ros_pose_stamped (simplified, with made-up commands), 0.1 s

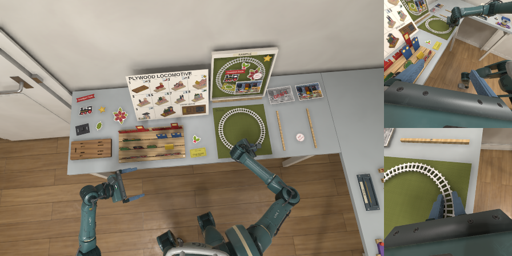R 414 -538 23, 2 -63 -78, -100 -3 1, 22. L 468 79 256, -7 -83 -55, -100 10 -1, 110. Base. Camera 274 -108 1398, 27 -12 -96, -42 -91 -1
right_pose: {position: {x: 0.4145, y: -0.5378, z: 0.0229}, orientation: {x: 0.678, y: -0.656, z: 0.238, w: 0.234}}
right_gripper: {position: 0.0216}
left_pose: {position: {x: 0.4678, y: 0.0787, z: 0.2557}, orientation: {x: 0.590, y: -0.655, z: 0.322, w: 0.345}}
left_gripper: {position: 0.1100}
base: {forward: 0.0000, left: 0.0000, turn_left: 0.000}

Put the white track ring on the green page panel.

right_pose: {position: {x: 0.4143, y: -0.5381, z: 0.0223}, orientation: {x: 0.678, y: -0.657, z: 0.236, w: 0.230}}
right_gripper: {position: 0.0366}
left_pose: {position: {x: 0.4678, y: 0.0788, z: 0.2557}, orientation: {x: 0.590, y: -0.654, z: 0.322, w: 0.345}}
